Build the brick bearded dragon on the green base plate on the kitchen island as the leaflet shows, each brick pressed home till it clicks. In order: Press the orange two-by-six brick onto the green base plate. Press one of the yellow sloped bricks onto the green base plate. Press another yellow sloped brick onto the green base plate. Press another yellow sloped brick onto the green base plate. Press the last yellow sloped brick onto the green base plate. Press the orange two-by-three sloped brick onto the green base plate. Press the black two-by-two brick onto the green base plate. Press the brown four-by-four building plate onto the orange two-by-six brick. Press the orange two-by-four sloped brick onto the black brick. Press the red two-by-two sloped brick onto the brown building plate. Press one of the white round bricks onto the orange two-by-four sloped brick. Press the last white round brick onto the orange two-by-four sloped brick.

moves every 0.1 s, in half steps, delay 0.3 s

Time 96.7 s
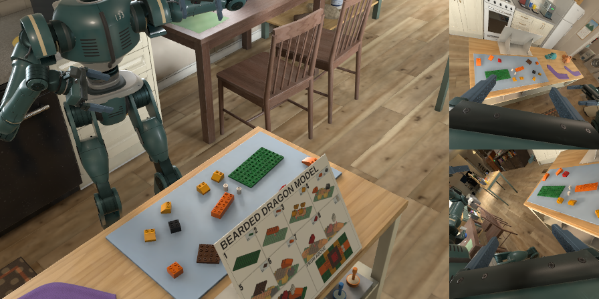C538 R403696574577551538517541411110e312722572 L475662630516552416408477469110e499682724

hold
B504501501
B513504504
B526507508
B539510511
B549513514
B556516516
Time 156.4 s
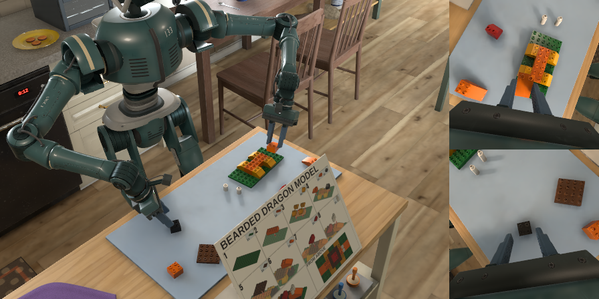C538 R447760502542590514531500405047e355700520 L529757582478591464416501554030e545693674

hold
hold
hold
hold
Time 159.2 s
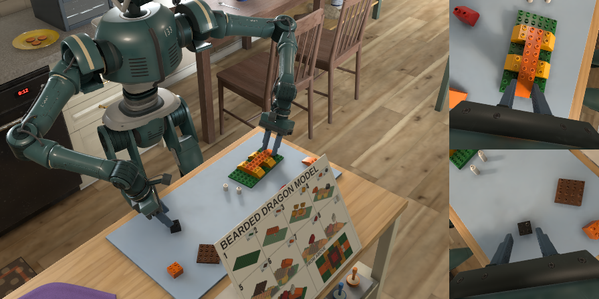C538 R447759502542590513531500405047e355699520 L525769586474590466421501562030e544695675

L500506500
L500502500
hold
hold
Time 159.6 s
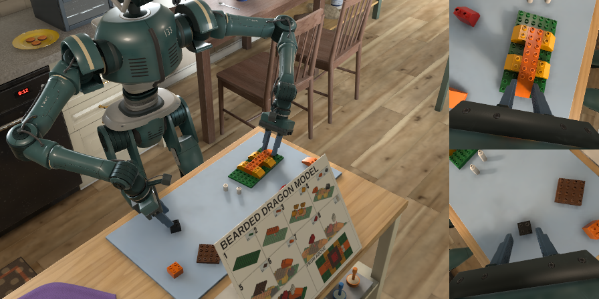C538 R447760502542590513531500405047e355700520 L525769586474590465421501562030e544695676

hold
R507516502
R514532503
R518538505501500501500
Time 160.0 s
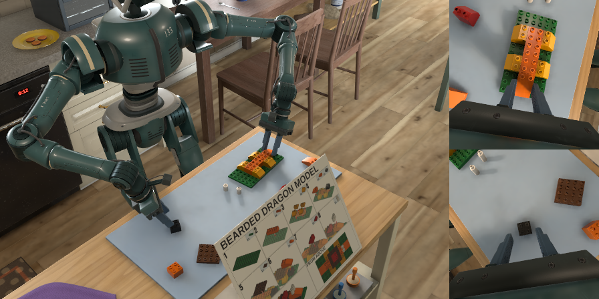C538 R447760502542590513531500405047e355700520 L525769586474590466421500562030e544695676

R517532503
R511526503
R507518504
R504510501
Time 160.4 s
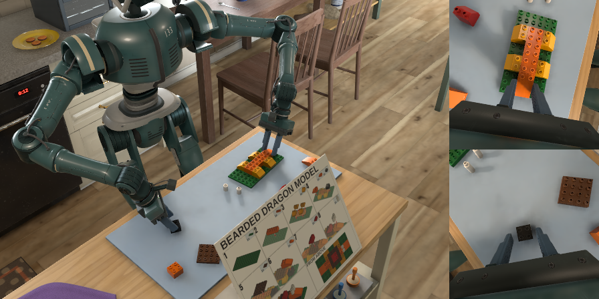C538 R450765503542590514531501405047e357702520 L525769586474590466421500562030e544695676

hold
hold
R499500499500500500460 L500502500501500499510
R499500499500500500460 L500502500501500499508
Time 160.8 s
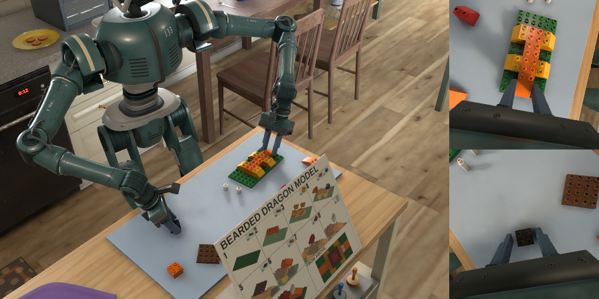C538 R452769503542590514531500405047e360704520 L525769586474590466421500562030e544695676

R500500500500500500460
R500498500500500500462
hold
R500500500
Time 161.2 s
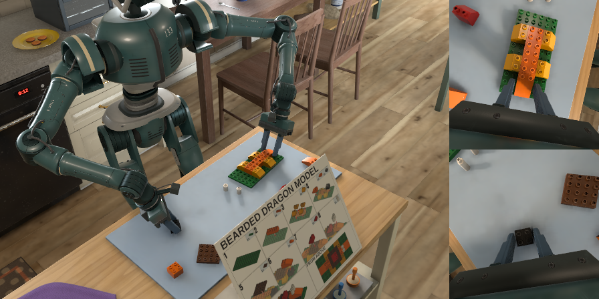C538 R452769503542590514531500405033e360704520 L525769586474591466421500562038e544695676

R501498501 L501496499
R506480506500498500500 L506482497501494499500
R514458514500494500500 L510468496504486499509
R535452536499488501500 L518468493506476497500
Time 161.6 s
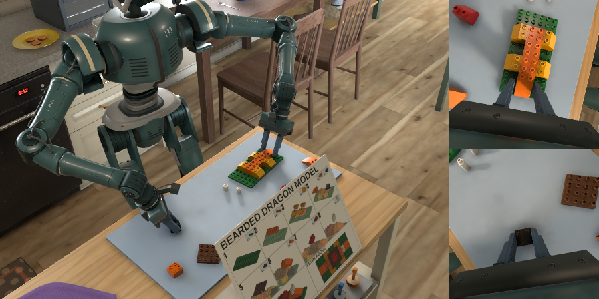C538 R452768503542590514531500405030e360704520 L525769586474591467421500562038e544695675

R559458560500480500500 L527476490507468496500
R575470575500476500500e562494487 L534486489510464496500
R578478577500476500500 L536490488510464496500
R578484580500478500500 L534490486510464496500
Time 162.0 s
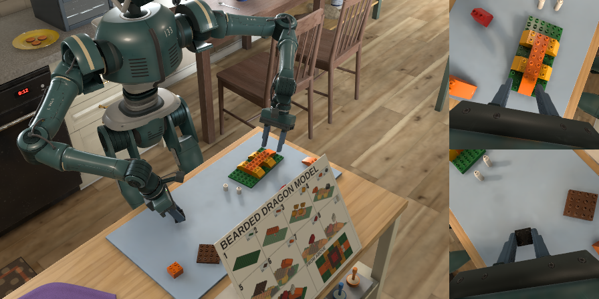C538 R459760511540590517539500408030e364702518 L529763584482592466412500548047e544693675

R577488582500478500500 L534492486511464497500
R578490580501476499500 L536494488511464497500e505492473
R578490580501476499500 L536496488511464497500
R578488580499476499500 L534494489511464497500
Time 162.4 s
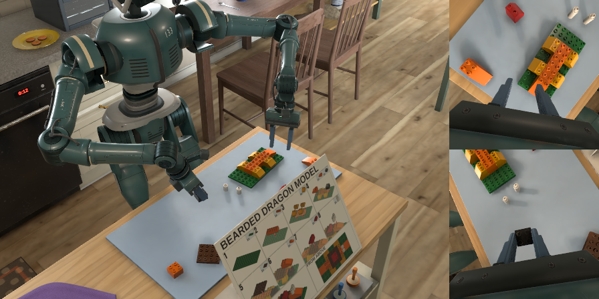C538 R473756525537590523552500415030e376702517 L536761582491595470404500527047e545693673

R578490580499478499500 L533494488511466500500
R575494577500478500500 L536494488511466500500
R570504572500480500500 L534494489511464500500
R557514559500482500500 L531494489510464502500
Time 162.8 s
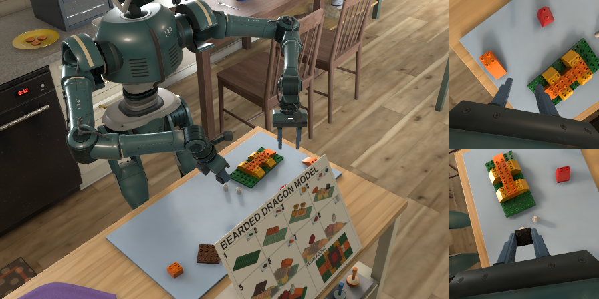C538 R492754545532590530568500427030e399703521 L544760579500597478400500497047e546692665

R543524544500486497500 L533494488511464503500
R524528524500492497500 L533494488511464503500
R510528510 L530496488510464504500
R501516501 L530498488510464504500
